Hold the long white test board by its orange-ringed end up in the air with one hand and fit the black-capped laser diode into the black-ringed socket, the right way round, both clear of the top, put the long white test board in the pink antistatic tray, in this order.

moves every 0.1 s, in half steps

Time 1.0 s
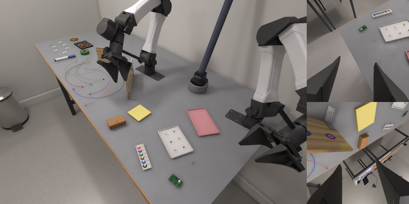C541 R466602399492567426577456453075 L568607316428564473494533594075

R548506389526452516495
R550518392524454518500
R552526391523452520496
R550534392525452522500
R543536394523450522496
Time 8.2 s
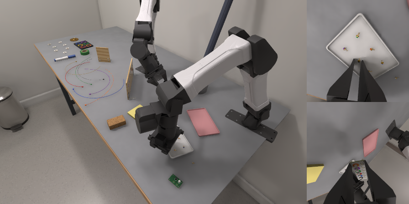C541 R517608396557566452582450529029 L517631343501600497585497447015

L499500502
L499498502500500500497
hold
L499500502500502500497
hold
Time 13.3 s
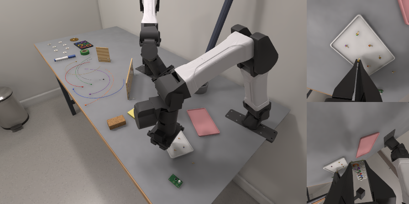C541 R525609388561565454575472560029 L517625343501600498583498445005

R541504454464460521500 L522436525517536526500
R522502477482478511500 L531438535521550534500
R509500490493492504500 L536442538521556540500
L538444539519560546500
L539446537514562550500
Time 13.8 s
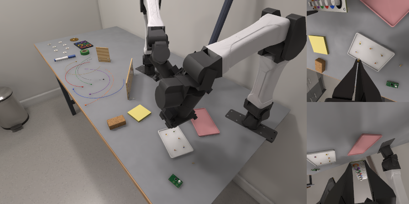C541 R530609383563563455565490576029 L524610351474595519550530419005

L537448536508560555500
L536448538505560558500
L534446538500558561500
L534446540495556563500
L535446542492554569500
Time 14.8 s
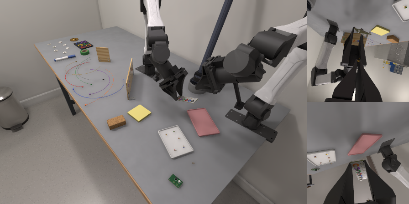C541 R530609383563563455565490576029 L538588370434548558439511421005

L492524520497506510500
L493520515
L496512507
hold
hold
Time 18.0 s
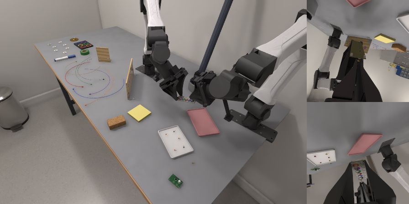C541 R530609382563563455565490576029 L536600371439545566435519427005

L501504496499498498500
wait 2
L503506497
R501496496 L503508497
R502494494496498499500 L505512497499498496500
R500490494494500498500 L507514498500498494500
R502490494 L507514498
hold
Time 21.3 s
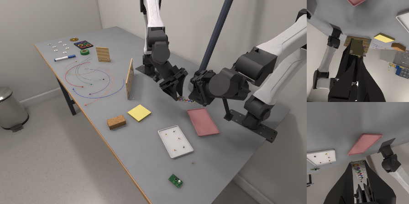C541 R530610382563563454565490576029 L535600372439545565435518426013

L500500500501500498497
L500500500500500500497
hold
L499498502500500500497
hold
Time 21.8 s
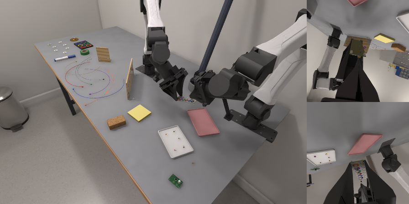C541 R530610382563563454565490576029 L535600372439545565435519427000

hold
L502502499
L505506497
R501496498 L508510500
R501494496496500499500 L511512499499500498500
R497486489492500498500 L515516498498498493500
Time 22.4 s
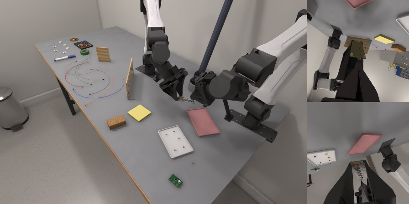C541 R530610382563563454565490576029 L536601371439545565435518427000

R497476482489500496500 L520522498499496489500
R500470479487500496500 L521528498499496483500
R499464477485500495500 L521532498500494481500
R499464475 L521534498500494481500
R499466477 L520530498
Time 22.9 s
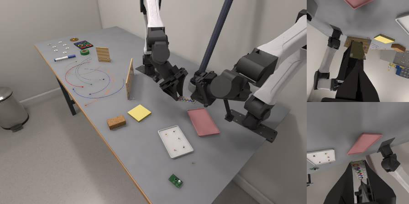C541 R530609382564562454564490576029 L537601371439546565435518426000

R499482489492502500500 L510516501501498490500
R498496499500502500500 L499500502501500498500
R499498502500500500500 L495490503500500500500
R499496502 L491484503
L493486502
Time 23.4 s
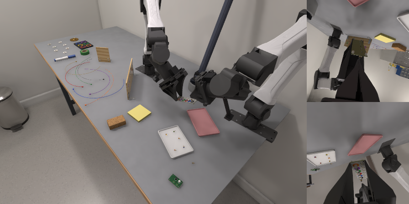C541 R530610382563563454565490576029 L536599372439545565435518427000

hold
R500498500500500500500
hold
hold
L501492496
R502498499500500500500 L503484490
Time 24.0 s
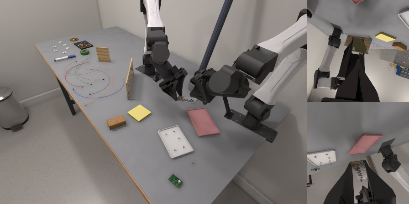C541 R530610383563563454565490576029 L535598372439545565435518426000

R514500496507506504500 L502474480495498494500
R528502492518514510500 L499470468491494487500
R550508486532526518500 L487474452482490476500
R566514483540536527500 L476484440473484467500
R577522480539544537500 L465494431464478460500
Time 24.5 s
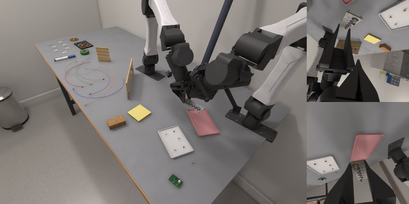C541 R541612380544581460580485558029 L532592361444564552445518419000

R574528483530544538500 L462500432460476459500
R566538489519536535500 L460504433460476461500
R554544494511526526500 L460504438460478467500
R534538500504514514500 L472504454470482476500
R516528501 L482502469479488485500
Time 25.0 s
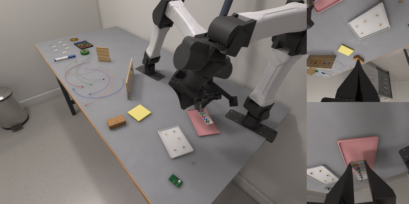C541 R553621378515592464593499536029 L524593347459589519464504407000

R506514500499500502500 L491500483488494492500
L496500493495498496500
L498500499
hold
R500504500
R500508500500498500500
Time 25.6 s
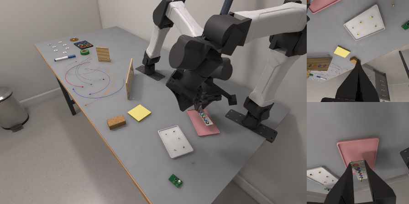C541 R553622378515592464593499537029 L523593345461591516465501406000

R499514502500494500500
R500524506502490501500
R500532508502488501500
R500530506
R499524502500496500500
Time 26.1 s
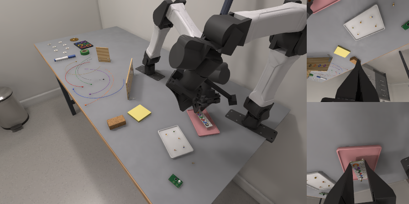C541 R553627379517592465590499543029 L523593345461591516465501406000

R498518499
R500512500500498500510
R499508502500498500509
hold
R498506501
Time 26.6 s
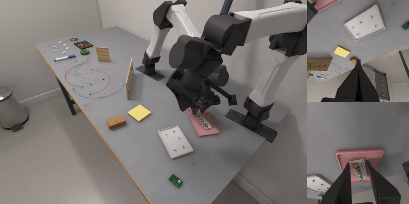C541 R553629379518592465590499544038 L523593345461591516465501406000

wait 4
R499496502
R497486503
R489468509
R479448514
R461432519
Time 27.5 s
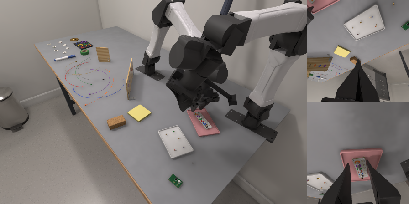C541 R551624381517592466590499544038 L523593345461591516465501406000

R442430526498500499500
R429436535
R425444540
R441458534
R463474526
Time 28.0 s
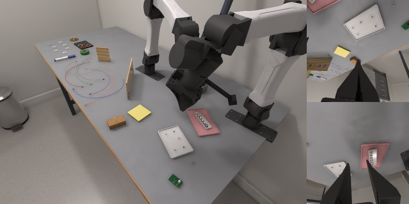C541 R535609388517592465590500543038 L523593345461591516465501406000

R481488515
R491494508
hold
hold
L500500500501500498540
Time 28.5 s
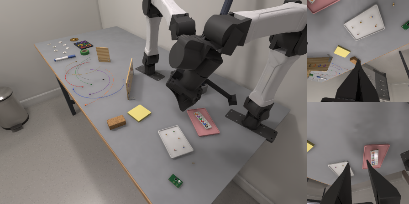C541 R533608389517592465590500543038 L523593345461591516465501406000

hold
L498500501500500500500
hold
hold
L500502500
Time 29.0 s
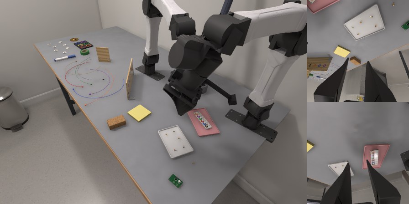C541 R533608389517592465590500543038 L523593345461591516466501406040

hold
hold
hold
hold
hold
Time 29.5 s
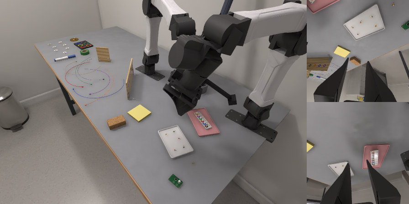C541 R533608389517592465590500543038 L523593345461591516466501406040

done
